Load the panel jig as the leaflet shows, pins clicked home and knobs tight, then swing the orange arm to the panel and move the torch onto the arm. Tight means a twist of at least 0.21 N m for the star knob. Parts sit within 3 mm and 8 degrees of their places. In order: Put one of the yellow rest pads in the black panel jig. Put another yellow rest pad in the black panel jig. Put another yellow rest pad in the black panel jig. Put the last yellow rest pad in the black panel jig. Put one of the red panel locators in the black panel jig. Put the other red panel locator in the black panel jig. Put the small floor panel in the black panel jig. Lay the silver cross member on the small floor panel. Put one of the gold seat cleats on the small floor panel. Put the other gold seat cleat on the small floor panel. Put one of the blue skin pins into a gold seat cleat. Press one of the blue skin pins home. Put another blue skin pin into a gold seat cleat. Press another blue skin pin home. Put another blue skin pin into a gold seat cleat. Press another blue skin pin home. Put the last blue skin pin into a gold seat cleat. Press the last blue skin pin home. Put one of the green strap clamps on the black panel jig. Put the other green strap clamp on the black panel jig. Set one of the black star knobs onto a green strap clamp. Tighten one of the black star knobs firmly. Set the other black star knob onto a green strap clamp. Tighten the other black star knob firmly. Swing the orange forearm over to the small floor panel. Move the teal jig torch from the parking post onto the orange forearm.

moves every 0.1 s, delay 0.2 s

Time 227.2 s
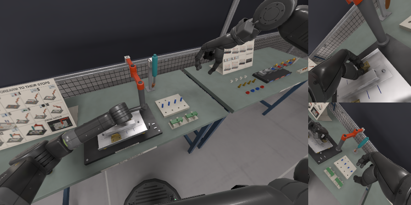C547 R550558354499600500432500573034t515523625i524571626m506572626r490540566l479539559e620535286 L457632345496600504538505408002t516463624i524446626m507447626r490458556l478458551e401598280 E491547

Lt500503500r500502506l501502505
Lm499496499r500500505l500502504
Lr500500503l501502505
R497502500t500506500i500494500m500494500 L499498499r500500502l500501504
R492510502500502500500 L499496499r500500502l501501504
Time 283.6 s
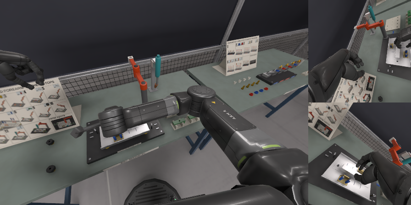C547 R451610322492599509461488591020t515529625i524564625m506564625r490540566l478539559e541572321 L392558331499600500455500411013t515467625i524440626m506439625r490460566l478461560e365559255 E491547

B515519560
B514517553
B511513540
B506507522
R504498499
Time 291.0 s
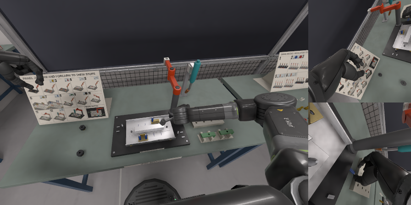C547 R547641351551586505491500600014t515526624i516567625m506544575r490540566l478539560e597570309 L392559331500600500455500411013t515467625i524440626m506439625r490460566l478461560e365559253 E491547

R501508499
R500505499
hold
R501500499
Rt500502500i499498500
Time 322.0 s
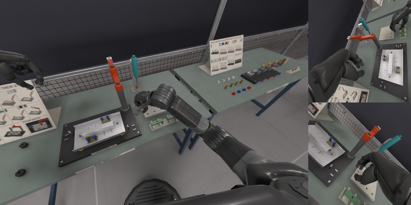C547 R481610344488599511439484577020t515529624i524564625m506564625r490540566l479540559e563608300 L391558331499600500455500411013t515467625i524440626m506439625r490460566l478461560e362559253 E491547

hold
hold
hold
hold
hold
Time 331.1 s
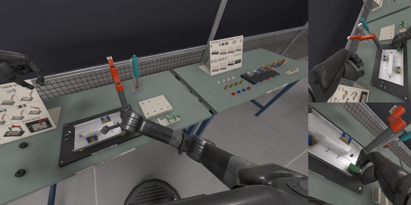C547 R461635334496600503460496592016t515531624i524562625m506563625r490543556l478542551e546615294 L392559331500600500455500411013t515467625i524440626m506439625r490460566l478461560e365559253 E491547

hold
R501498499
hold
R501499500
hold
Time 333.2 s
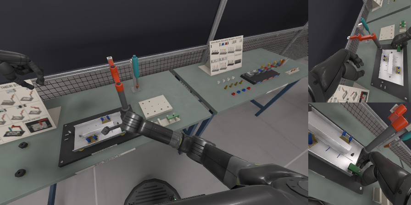C547 R461637334496600503460496592030t515525624i523569625m507570625r490541561l478540556e547615293 L392559331500600500455500411013t515467625i524440626m506439625r490460566l478461560e365559253 E491547

R503479499t500498501i500501500m500501500r500500502
R514475503
R527476508t500499500r500500502l501500501
R541485513499500499500
R549495515
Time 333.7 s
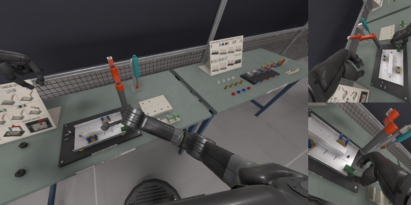C547 R465628335496600503460496592034t515522625i523571626m507571626r490541565l478540558e547613295 L392559331500600500455500410013t515467625i524440626m506439625r490460566l478461560e365559253 E491547

R554501516499500499500l500499501e545497500
R553501516e545495498
R554500517500500499500e545493496
R553500516499500499500e543492493
R554501516e543490491
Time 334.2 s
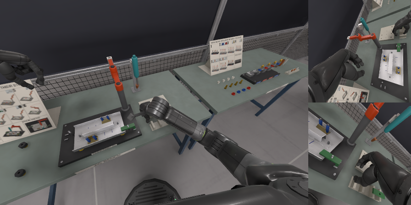C547 R489626342497600502460497592034t515522624i523571626m507571626r490541566l479539560e566612296 L392559331500600500455500411013t515467625i524440626m506439625r490460566l478461560e365559253 E491547

R553501517500501499500
R552501516500501499500
R549501515499500499500
R542501512499500499500
R534503510
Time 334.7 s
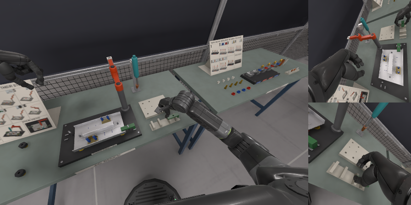C547 R515627351499600501461499592034t515522624i523571626m507571626r490541566l479539560e588607291 L392559331500600500455500411013t515467625i524440626m506439625r490460566l478461560e365559253 E491547

R522507506
R512511503
R504509500
R501503500
hold
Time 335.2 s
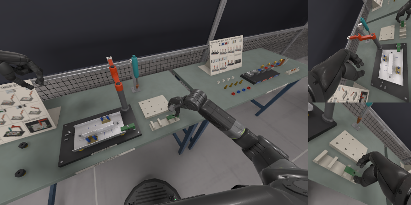C547 R528631355500600500461500592034t515522624i523571626m507571626r490541566l479539560e598604286 L392559331500600500455500410013t515467625i524440626m506439625r490460566l478461560e364559253 E491547

hold
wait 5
R500506499
R500513500
R500517499
R501517499
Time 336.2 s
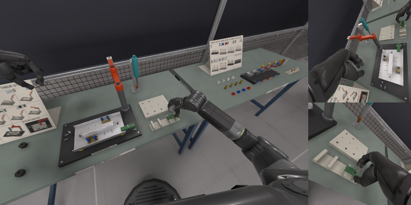C547 R527633355500600500461500592034t515522624i523571626m507571626r490541566l479539560e598604285 L392559331500600500455500411013t515467625i524440626m506439625r490460566l478461560e365559253 E491547

R501513499
R501509500
R501504500
hold
hold
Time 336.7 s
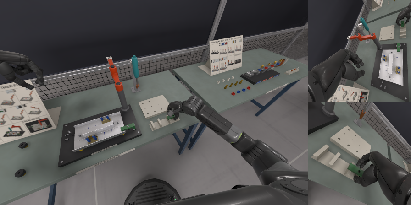C547 R527640355500600500461500592034t515522624i523571626m507571626r490541566l479539560e597606283 L392559331500600500455500411013t515467625i524440626m506439625r490460566l478461560e364559253 E491547

Rt500502500i500497500m500497500
Rt500505500i500495500m500494500
Ri500495500
Rt500504500i500494500m500494500
Rt500504500i500494500m500494500
Rt500504500i500494500m500494500
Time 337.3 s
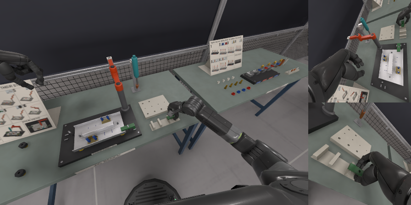C547 R527640355500600500461500592025t515526624i523567626m507566626r490541566l479539560e597606283 L392559331500600500455500411013t515467625i524440626m506439625r490460566l478461560e365559253 E491547

Rt500499500i500494499m500500499
Rt501510497i499495498m499495497r500500499l500500499
R501500499t502521493i499492496m499490495r500500497l501500497
Rt503530489i498488495m499487494
Rt503528490r500500497l501501497
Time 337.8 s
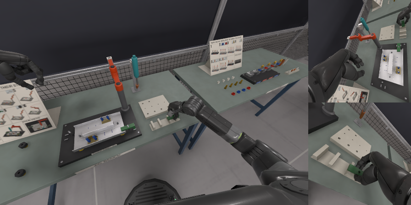C547 R527640355500600500461500592019t515527624i524561625m506562625r490541566l479539560e597606283 L392559331500600500455500411013t515467625i524440626m506439625r490460566l478461560e365559253 E491547

Rt503527490m499487495r500500497l501500497
Rr500500497l500500498
Rr500500497l500500498
hold
Ri498487495m500487494r500500497l500501498
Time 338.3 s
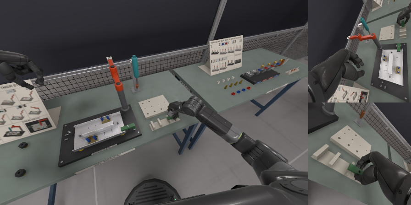C547 R527640355500600500461500592016t515530624i524561625m506561625r490540561l479539555e597606283 L392559331500600500455500411013t515467625i524440626m506439625r490460566l478461560e365559253 E491547

R501498500
R501496500
R501489500r499501498l500501499
R500480499
R497469499
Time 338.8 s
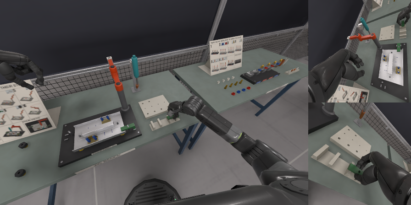C547 R527640355500600500461500592016t515530624i524561625m506561625r490540558l479540552e597606283 L392559331500600500455500411013t515467625i524440626m506439625r490460566l478461560e364559253 E491547

R492460498r500502499l500501499
R483454496
R472453495
R467456494
R468460494
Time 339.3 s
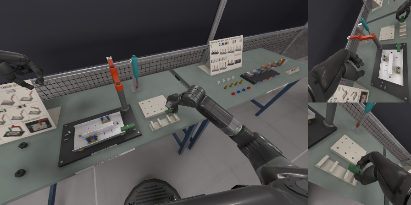C547 R522622354500600500461500592016t515530624i524561625m506561625r490543556l478542551e595603289 L392559331500600500455500411013t515467625i524440626m506439625r490460566l478461560e364559253 E491547

R474466495
R479472495
R487482496
R495490498
hold
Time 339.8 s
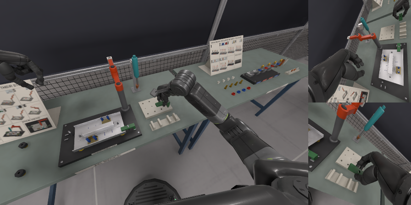C547 R509605352500600500461500592016t515530624i524561625m506561625r490543556l478542551e581599302 L392559331500600500455500411013t515467625i524440626m506439625r490460566l478461560e365559253 E491547

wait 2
R501499499
hold
B500501503
B502505510
B504510522
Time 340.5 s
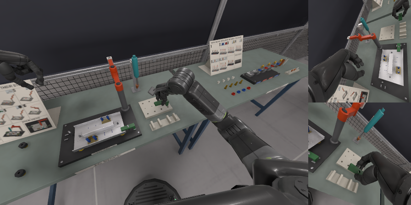C547 R508604352500600500461500592016t515530624i524561625m506561625r490543556l478542551e579599304 L392559331500600500455500411013t515467625i524440626m506439625r490460566l478461560e365559253 E491547

B505515534
R497498500500500499500 B506520545
R498498499 B507525554
B508529562
B509532570
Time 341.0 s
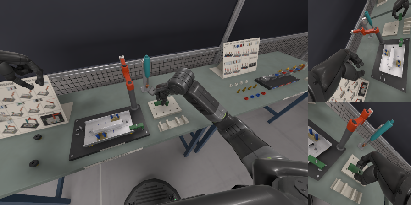C547 R507604352500600500461500592016t515530624i524561625m506561625r490543556l478542551e578598304 L392558331500600500455500410013t515467625i524440626m506439625r490460566l478461560e364559253 E491547

B510534575
B510535577
B510536578
B510535578
B509534576
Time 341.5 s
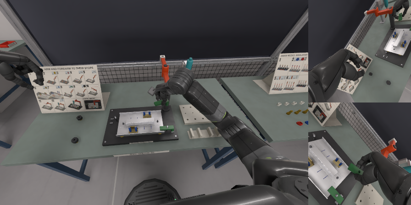C547 R508604351500600500461500592016t515530624i524561625m506561625r490543556l478542551e579598304 L392559331500600500455500410013t515467625i524440626m506439625r490460566l478461560e364559252 E491547

B509534574
B509531568
Rt501527490i498487496 B508527559
B507523551
B505518541
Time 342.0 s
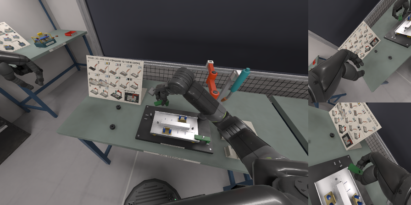C547 R508604351501600500461500592016t515530624i524561625m506561625r490543556l478542551e579598304 L392559331500600500455500410013t515467625i524440626m506439625r490460566l478461560e365559252 E491547

B504513530
B503508518
B501503507
hold
Rt504527489
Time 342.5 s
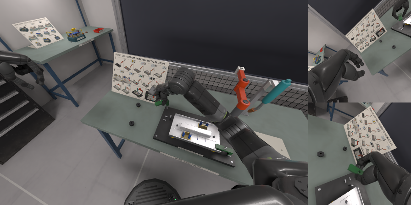C547 R508604352500600500461500592016t514530624i524560625m506561625r490543556l478542551e580598304 L393559331500600500455500411013t515467625i524440626m506439625r490460566l478461560e365559253 E491547

hold
hold
hold
hold
hold
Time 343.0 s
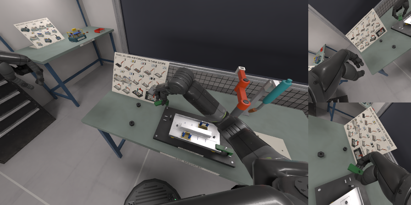C547 R508604352500600500461500592016t515530624i524561625m506561625r490543556l478542551e578598304 L392559331500600500455500411013t515467625i524440626m506439625r490460566l478461560e364559253 E491547

hold
hold
Re510488505
Re519476509
Re522469510
